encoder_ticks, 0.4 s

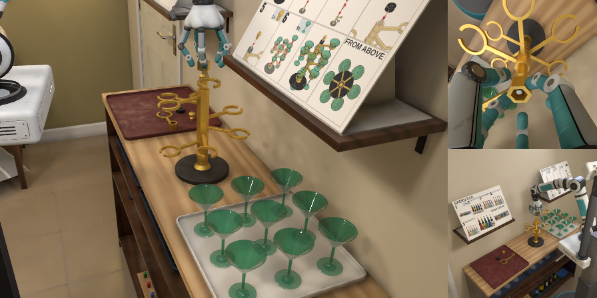R joints -16 19 98 -7 62 23, 579 125 1215, 4 -11 -99, 100 -6 4, 69, tips 0 -39 146, 20 -7 148, 26 36 146, -26 36 147, -21 -7 148. Torso joints 832. Base. Camera 351 -1014 1587, 21 85 -49, 97 -23 4
1861,2268,3168,1966,2754,2312,69,0,-39,146,20,-7,148,26,36,146,-26,36,147,-21,-7,148,832,0,0,2048

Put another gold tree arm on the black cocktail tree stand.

1861,2291,3191,1962,2708,2319,70,0,-39,147,3,-6,139,26,36,147,-26,36,146,-3,-5,139,832,0,0,2048
